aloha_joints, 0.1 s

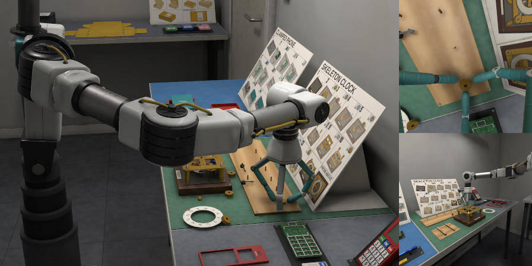R joints 86 56 -83 84 -96 87 -98, 596 -308 -11, 0 1 -100, 59 -81 0, 31, tips 0 -22 168, 19 11 167, -19 11 167. Torso joints 260. Camera 180 -1413 683, 17 91 -38, 98 -19 -1
[1.501, 0.974, -1.452, 1.465, -1.672, 1.517, -1.712, 0.18, 0.000, -0.022, 0.168, 0.019, 0.011, 0.167, -0.019, 0.011, 0.167, 0.260]

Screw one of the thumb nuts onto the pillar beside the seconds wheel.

[1.497, 0.974, -1.453, 1.465, -1.674, 1.512, -1.713, 0.18, 0.000, -0.022, 0.167, 0.019, 0.011, 0.167, -0.019, 0.011, 0.167, 0.260]
